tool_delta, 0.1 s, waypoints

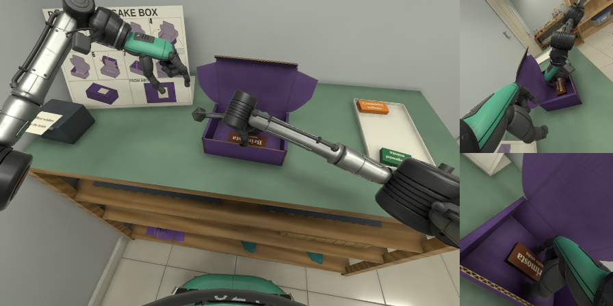R 58 453 401, 16 99 -3, 22 0 98, 47, tips 15 5 124, 16 91 125, 7 44 72, -10 41 63, -22 40 57. L -147 300 452, 20 98 2, -97 21 -12, 34, tips 15 -13 124, 15 -80 125, 6 -44 75, -10 -40 66, -21 -39 60. Base. Head 3 47. Camera 470, 0 79 61, 100 0 0

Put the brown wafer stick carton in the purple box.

R500500499500500500496t500500500i500495501m500500501r500500502l500500501 L500500500499500501501t500500500i501500501m500500499r500500499l500501499 B500500501 E501500
